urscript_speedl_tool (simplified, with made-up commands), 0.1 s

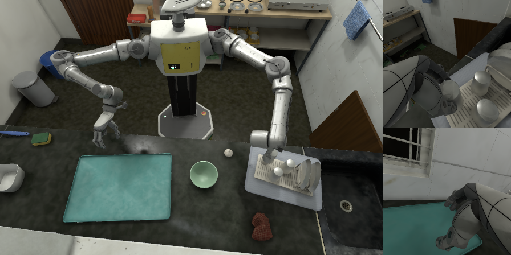R -414 915 474, 15 87 -48, -62 -29 -73, 72, tips 11 7 134, 26 94 135, 6 95 136, -11 43 71. L 409 995 442, 24 92 -30, -53 -13 -84, 44, tips 14 -20 134, 26 -79 135, 7 -81 135, -11 -47 60. Base. Camera 1137, -1 86 52, 100 1 0

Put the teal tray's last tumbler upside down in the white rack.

right: speedl(in_tool([0.001, -0.003, -0.004, 0.00, 0.00, 0.00]), a=5)
right: rq_move(78)
right: set_thumb([0.000, 0.000, 0.000])
right: set_index([0.000, 0.000, 0.000])
right: set_middle([0.000, 0.000, 0.000])
right: set_ring([0.000, 0.000, 0.000])
left: speedl(in_tool([-0.046, -0.020, 0.121, 0.00, 0.00, 0.00]), a=5)
left: rq_move(184)
left: set_thumb([0.000, 0.000, 0.000])
left: set_index([0.000, 0.000, 0.000])
left: set_middle([0.000, 0.000, 0.000])
left: set_ring([0.000, 0.000, 0.000])
set_base([0.000, 0.000, 0.00])
